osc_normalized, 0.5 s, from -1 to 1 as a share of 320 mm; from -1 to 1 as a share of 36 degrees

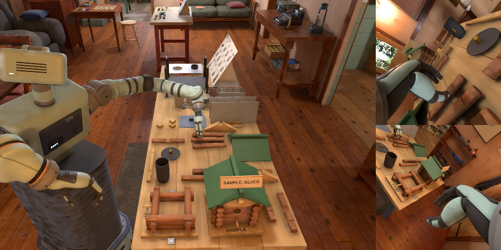R 529 -231 331, 0 0 -100, 71 71 0, 32, tips 13 17 104, 17 62 105, 3 62 105. L 500 455 70, 25 -17 -95, -46 84 -28, 30, tips 12 -18 104, 18 -61 105, 3 -61 105. Base. Camera 941 -458 836, -40 71 -58, 87 48 0

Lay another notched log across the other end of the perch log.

[0.001, 0.001, 0.000, 0.000, 0.000, 0.000, 0.20, 0.000, 0.000, 0.000, 0.000, 0.000, 0.000, 0.000, 0.000, 0.000, -0.055, 0.194, -0.055, 0.002, -0.015, 0.009, 0.24, 0.000, 0.000, 0.000, 0.000, 0.000, 0.000, 0.000, 0.000, 0.000, 0.000, 0.000, 0.000]
